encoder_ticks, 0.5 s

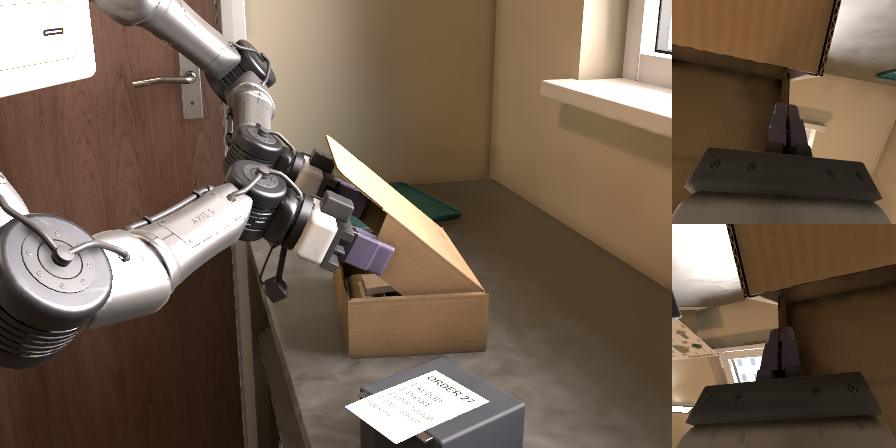R joints 42 14 -84 101 -16 -67 76, 495 82 132, 84 32 -45, -35 94 1, 2. L joints 20 58 -69 129 -26 -85 100, 407 308 131, 83 33 -44, -37 93 -1, 2. Torso joints 394. Base. Camera 704 -791 466, -27 91 -31, 96 28 -2
2531,2207,1095,3200,1865,1284,2912,2,2280,2712,1265,3514,1757,1078,3181,2,394,0,0,2048

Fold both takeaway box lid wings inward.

2497,2217,1068,3170,1715,1334,2990,0,2246,2689,1236,3466,1615,1078,3221,0,393,0,0,2048
